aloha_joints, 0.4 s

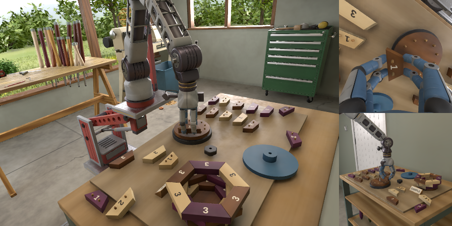R joints 22 27 109 1 46 -143, 770 -187 84, -2 2 -100, -51 86 3, 31, tips 18 -24 146, 18 23 146, -18 24 146, -18 -24 146. Torso joints 382. Base. Camera 1175 -736 472, -61 67 -43, 76 64 -8
[0.380, 0.463, 1.895, 0.019, 0.806, -2.498, 0.25, 0.018, -0.024, 0.146, 0.018, 0.023, 0.146, -0.018, 0.024, 0.146, -0.018, -0.024, 0.146, 0.382, 0.000, 0.000, 0.000]

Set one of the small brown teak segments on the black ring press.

[0.367, 0.475, 1.931, 0.021, 0.759, -2.487, 0.13, 0.018, -0.016, 0.144, 0.018, 0.011, 0.142, -0.018, 0.011, 0.142, -0.018, -0.011, 0.142, 0.382, 0.000, 0.000, 0.000]
